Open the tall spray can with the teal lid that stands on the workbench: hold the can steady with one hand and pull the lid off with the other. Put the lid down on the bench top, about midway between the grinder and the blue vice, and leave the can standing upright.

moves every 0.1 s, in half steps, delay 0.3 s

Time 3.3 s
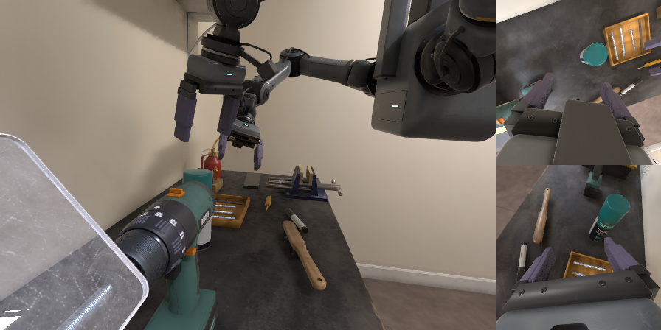C512 R496537429495562422405473484094e543454536 L481513377479595522563496577094e547426309

R466540462466540483500 L496530535508520509500
R470530462470534485500 L495526526507518508500
R477518470478528490500 L494520518504512507500
R485508479487518494500 L496514512503508505500
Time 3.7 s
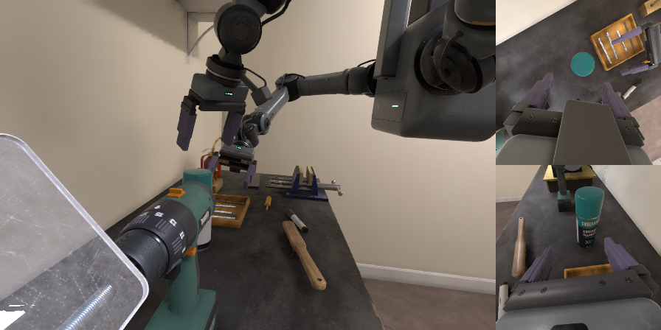C512 R488548421475542413403488523094e543478538 L480519387474591531575498566094e543429310

R492502486493508497500 L497508507
hold
hold
hold
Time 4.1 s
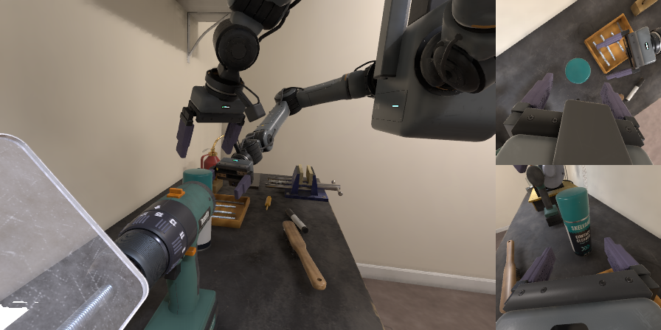C512 R484552416462532413408500540094e543492534 L479523391474589536581500559094e541432310

R494504487 L498510504
R488510472 L493522509
R478518452 L487538513
R470524439e474522437 L483550518
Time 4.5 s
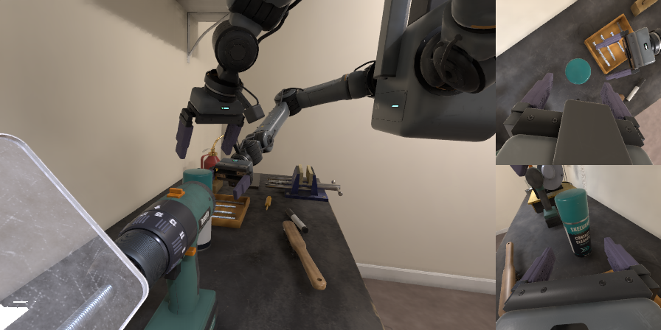C512 R484552415462531413408500540094e543493534 L479523391474589537581500559094e540432310

R469524432e474522429 L483554522
R471524436e479524431 L485552521501500502500
R477520446e486522441 L487546517
R483516456500502500460e490516452 L489534513500500500460
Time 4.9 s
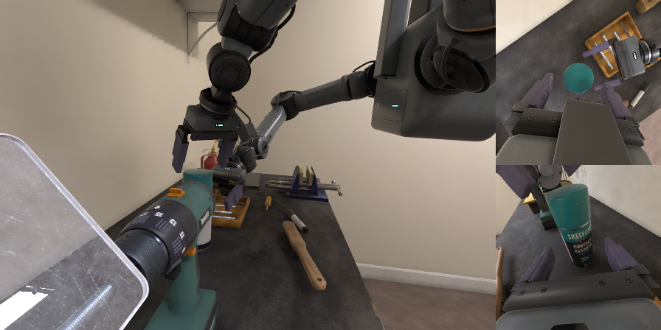C512 R478556404462531413408500540094e539496524 L476532395474589536581500559094e535434315

R488510472501502502460 L492522510500500500460
R492506484501500502460 L496514505500500500460
R496504493500500500500 L499506503
L501500502500500500460
